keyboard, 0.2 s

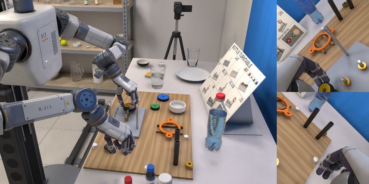R -62 587 710, 0 100 0, 100 0 0, 22, tips 15 29 124, 24 66 125, 6 66 125, -10 40 66, -21 39 60. L -49 610 1043, 0 100 0, -94 0 34, 25, tips 15 -26 124, 24 -65 126, 6 -67 125, -10 -42 56, -22 -42 51. Camera 689, 0 46 89, 100 0 0

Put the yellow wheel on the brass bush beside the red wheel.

L> d1 f3 s1 x15
